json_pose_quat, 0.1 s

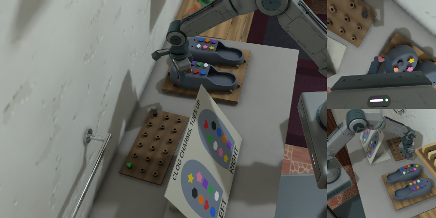R 602 -230 120, 0 0 -100, 34 -94 0, 18. Base. Camera 564 864 1272, 7 -63 -77, -100 -1 -8
{"arm": {"position": [0.602, -0.230, 0.120], "rotation": [0.000, 0.985, 0.175, 0.002], "gripper": 0.018}, "base": [0.000, 0.000, 0.000]}

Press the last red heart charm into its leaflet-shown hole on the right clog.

{"arm": {"position": [0.596, -0.281, 0.130], "rotation": [0.001, 0.984, 0.177, 0.001], "gripper": 0.016}}
